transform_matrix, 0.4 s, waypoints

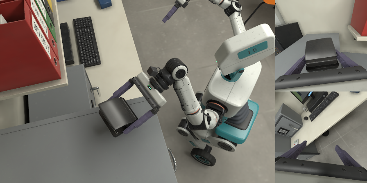R 576 -248 206, 33 62 -71, 15 -77 -61, 128. L 356 600 650, 40 84 -37, 90 -44 0, 114. Camera 125 818 1472, 24 -37 -90, -86 -52 -2
right matrix: 0.930 0.152 0.335 0.576 -0.098 -0.775 0.625 -0.248 0.354 -0.614 -0.706 0.206; gripper: 0.128
left matrix: 0.162 0.900 0.404 0.356 0.334 -0.436 0.836 0.600 0.929 -0.001 -0.371 0.650; gripper: 0.114

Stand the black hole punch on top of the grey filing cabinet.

right matrix: 0.930 0.151 0.335 0.576 -0.099 -0.775 0.624 -0.249 0.354 -0.613 -0.706 0.206
left matrix: 0.161 0.902 0.401 0.345 0.335 -0.433 0.837 0.624 0.928 0.000 -0.372 0.635; gripper: 0.104
